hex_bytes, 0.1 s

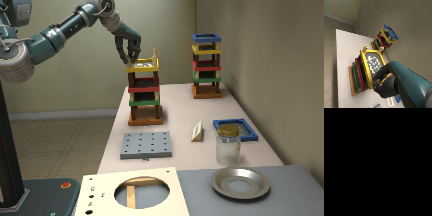R -133 217 1155, 0 100 1, 70 -1 71, 6, tips 14 36 124, 24 56 125, 5 59 124, -10 43 56, -22 42 51. Base. Camera 469, -1 33 94, 100 4 0

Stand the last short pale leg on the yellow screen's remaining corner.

7FF8027F8800800800EDF7F97D780E80681D80A800814808800800800800800800800800800
